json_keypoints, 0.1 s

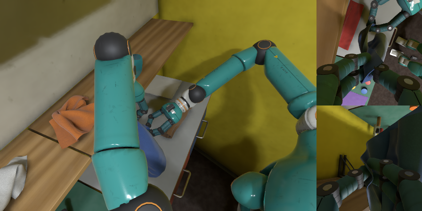R 529 -62 1076, 48 81 -33, -88 45 -16, 0, tips 0 -6 146, 12 5 148, -12 4 148. L 512 6 1239, 5 -12 -99, -94 -34 -1, 0, tips 0 4 146, 12 -6 147, -12 -4 147. Base. Camera 236 279 1659, 40 -58 -71, -86 -50 -7
{"right": {"points": [471.9, -159.3, 1115.3, 538.2, -66.2, 1077.3, 520.7, -57.2, 1074.1], "thumb": [0.0, -6.0, 146.2], "index": [11.5, 5.0, 147.6], "middle": [-11.5, 4.2, 147.9]}, "left": {"points": [505.8, 21.1, 1358.2, 502.6, 2.8, 1239.3, 521.5, 9.5, 1239.4], "thumb": [0.0, 3.6, 146.3], "index": [11.5, -5.6, 146.9], "middle": [-11.5, -4.5, 147.2]}, "base": [0.0, 0.0, 0.000]}

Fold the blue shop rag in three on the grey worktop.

{"right": {"points": [465.3, -159.3, 1118.8, 536.6, -71.0, 1078.5, 519.5, -61.4, 1074.4], "thumb": [0.0, 9.9, 138.7], "index": [11.5, -7.3, 141.3], "middle": [-11.5, -8.8, 141.4]}, "left": {"points": [502.6, 24.5, 1355.2, 500.8, 4.5, 1236.4, 518.4, 14.0, 1236.2], "thumb": [0.0, -12.2, 137.6], "index": [11.5, 6.6, 141.4], "middle": [-11.5, 7.4, 141.2]}, "base": [0.0, 0.1, 0.000]}
